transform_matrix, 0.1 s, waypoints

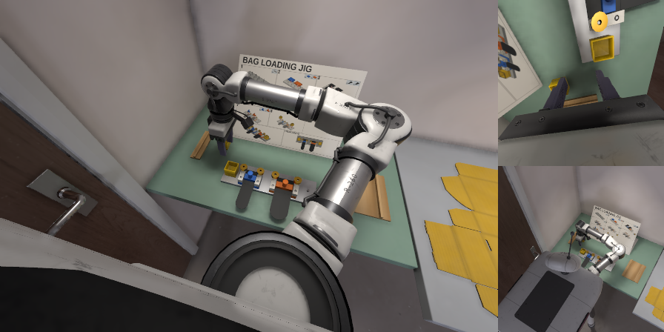R 630 211 908, -1 0 -100, -100 2 1, 54. Base. Camera 241 20 1370, 57 16 -81, 27 -96 0
matrix: -0.016 -1.000 -0.012 0.630 -1.000 0.016 0.005 0.211 -0.004 0.012 -1.000 0.908; gripper: 0.054
base: 0.000 0.000 0.000

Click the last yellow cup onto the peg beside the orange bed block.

matrix: -0.035 -0.999 -0.010 0.676 -0.999 0.035 0.008 0.239 -0.008 0.011 -1.000 0.907
